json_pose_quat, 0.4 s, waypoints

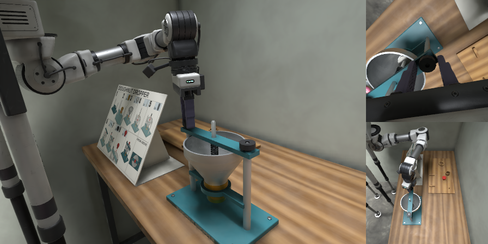R 420 -384 221, 0 0 -100, 63 78 0, 40. Base. Camera -11 -739 399, 72 62 -31, 63 -77 -8
{"arm": {"position": [0.420, -0.384, 0.221], "rotation": [0.000, 0.335, 0.942, -0.002], "gripper": 0.040}, "base": [0.000, 0.000, 0.000]}

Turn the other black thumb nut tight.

{"arm": {"position": [0.418, -0.385, 0.221], "rotation": [0.001, -0.095, 0.996, 0.000]}}
